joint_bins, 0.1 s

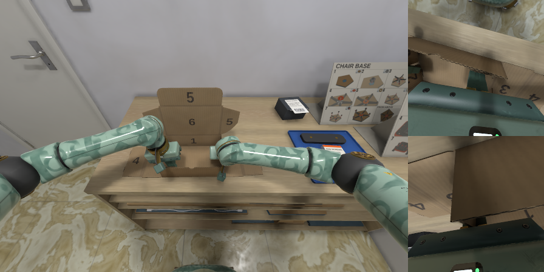R joints 68 24 -89 96 53 -88 106, 547 -76 27, 55 1 -83, -1 100 0, 2. L joints 67 36 -76 101 96 -92 89, 470 118 50, 1 -21 -98, 0 98 -21, 0. Torso joints 292. Base. Head 0 48. Camera 163 0 566, 67 0 -74, 0 -100 0

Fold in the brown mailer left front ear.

128 128 128 128 128 128 128 0 137 130 129 131 140 121 132 0 128 128 128 128 128 128
